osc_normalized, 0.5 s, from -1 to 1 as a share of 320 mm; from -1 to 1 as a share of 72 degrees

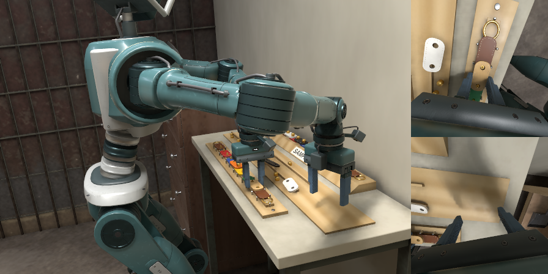R 434 -313 864, 0 -1 -100, 33 -94 1, 80. L 317 -113 834, -1 -2 -100, -100 0 1, 31. Base. Camera -9 -1038 1283, 20 94 -29, 97 -23 -9

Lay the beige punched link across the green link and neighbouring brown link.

[0.000, 0.000, 0.000, 0.000, 0.000, 0.000, -0.45, 0.000, 0.000, 0.000, 0.000, 0.000, 0.000, 0.17, 0.000, 0.000, 0.000]
